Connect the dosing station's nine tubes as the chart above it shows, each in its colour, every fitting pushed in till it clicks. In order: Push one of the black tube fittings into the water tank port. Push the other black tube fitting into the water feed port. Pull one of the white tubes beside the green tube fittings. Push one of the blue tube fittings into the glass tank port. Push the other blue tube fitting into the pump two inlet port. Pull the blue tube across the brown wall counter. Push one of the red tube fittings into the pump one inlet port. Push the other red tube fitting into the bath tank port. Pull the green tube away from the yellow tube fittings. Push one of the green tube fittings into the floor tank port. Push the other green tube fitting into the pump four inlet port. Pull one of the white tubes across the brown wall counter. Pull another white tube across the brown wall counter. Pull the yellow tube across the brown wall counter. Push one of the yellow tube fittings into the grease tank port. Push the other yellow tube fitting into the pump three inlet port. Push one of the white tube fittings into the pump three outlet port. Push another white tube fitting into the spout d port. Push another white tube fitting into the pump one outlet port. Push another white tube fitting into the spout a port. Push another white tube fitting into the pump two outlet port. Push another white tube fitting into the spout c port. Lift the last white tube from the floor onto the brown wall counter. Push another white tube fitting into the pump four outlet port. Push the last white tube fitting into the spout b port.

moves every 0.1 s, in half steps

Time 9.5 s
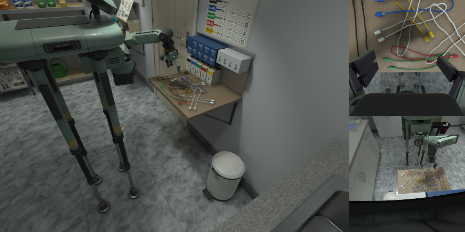C539 R503635544524596514551500414120e409600572

R504504518501500501460
R511508540501502501460
R519512562501502501460
R522516582503502503460
R526518595503502506460e510510504
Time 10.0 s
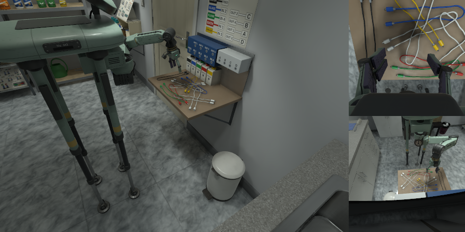C539 R506638559522597515550502413082e409603573

R527520602503502506461e513508504
R528520604503502503500e516508504
R528520604503502503500
R527520602504504504500
R527520602506504503500
